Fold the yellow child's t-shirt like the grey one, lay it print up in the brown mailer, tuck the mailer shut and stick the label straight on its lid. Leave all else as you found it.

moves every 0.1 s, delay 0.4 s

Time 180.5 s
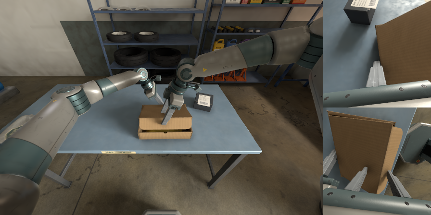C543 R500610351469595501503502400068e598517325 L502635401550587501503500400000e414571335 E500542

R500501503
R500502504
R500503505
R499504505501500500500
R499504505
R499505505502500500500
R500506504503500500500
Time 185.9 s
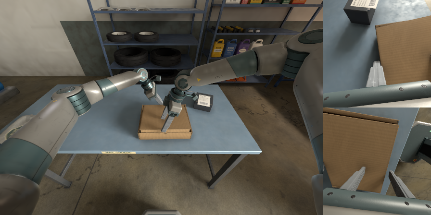C543 R500624351469595493502493400082e595527329 L502635401550587501503500400000e414571334 E500542

R500506498502500499500
R500505498
R500503498501500500500
hold
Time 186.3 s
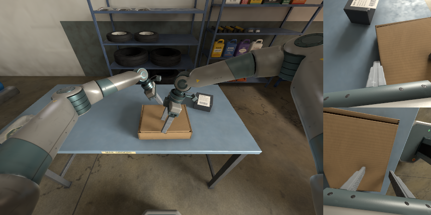C542 R500626351469595491502492400082e595528330 L502635401550587501503500400000e414571335 E500542

hold
hold
R501497498 L496492505
R502492498e499496499 L492484510500499500500
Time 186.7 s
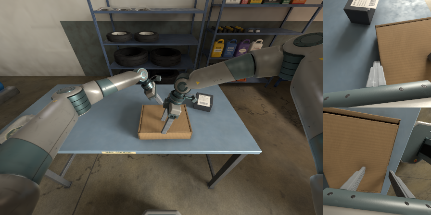C543 R500627351469595494502494400082e595528330 L502635401550587501503500400000e414571335 E500542

R503486499 L488477511498496501500
R504483499 L486475507497492502510
R504484498 L484474503496489502507
R505485499500500501495 L482473502496487503500
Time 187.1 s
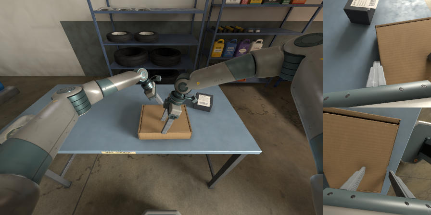C543 R501627350469595494502494400082e595528329 L501634402550587501503500400000e415570335 E500542

R506486499 L480472501495486503504
R507486500501500502497 L479472501495485503506
R508486500501500502500 L479473500495484503500e490480499
R509486500501500503495 L480476499494484503500e492479499
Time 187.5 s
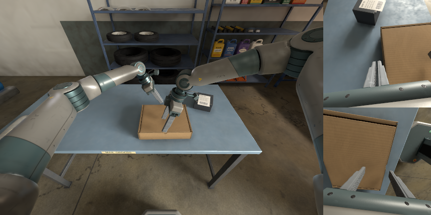C543 R502622350469595493502494400082e596525328 L497627405549587502510497401004e413566335 E500542

R511486500501500503500 L480479500494484503500
R512487501501500503496 L481483499494483503505
R513485502501501503500 L481484500494483504500
R514485502501501503496 L481486499494482504500
